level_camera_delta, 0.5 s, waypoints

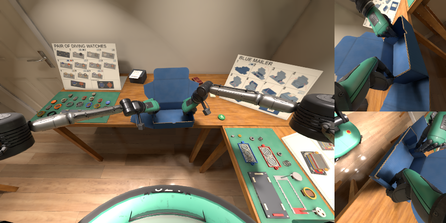R 149 524 440, 38 89 25, -92 39 2, 0, tips 16 43 122, 16 68 125, 7 45 63, -10 43 56, -22 42 51. L -76 523 451, 0 91 42, -89 19 -40, 0, tips 14 -41 123, 17 -53 124, 6 -45 63, -10 -43 56, -22 -42 51. Base. Head 0 48. Camera 1449, 0 75 66, 100 0 0

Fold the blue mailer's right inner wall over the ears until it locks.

R499500484500508500500t503523489i504472489m500500500r500500500l500500500 L499501501500500500500t510475489i507529483m500500500r500500500l500500500 B500500500
